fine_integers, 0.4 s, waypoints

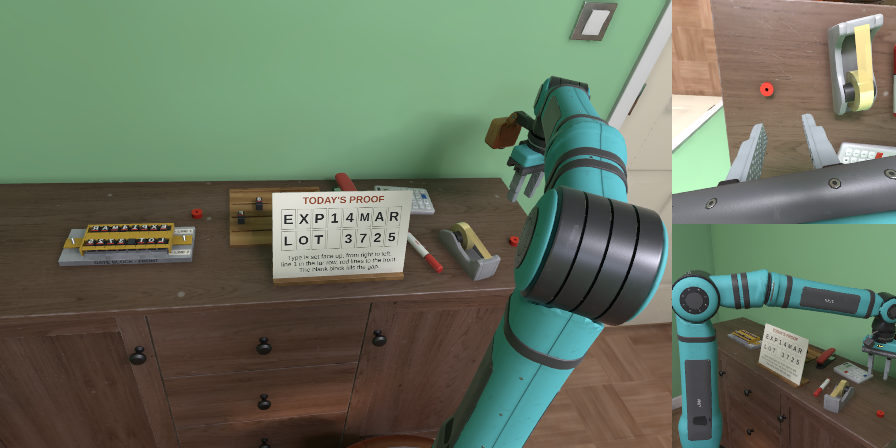R 592 -222 147, 0 0 -100, -39 92 0, 40. Camera -249 284 745, 76 -9 -64, -4 -99 9
59159,-22206,14695,-6186,30784,65,3987

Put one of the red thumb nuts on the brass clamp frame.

58730,-25135,4408,-5484,30963,58,3987
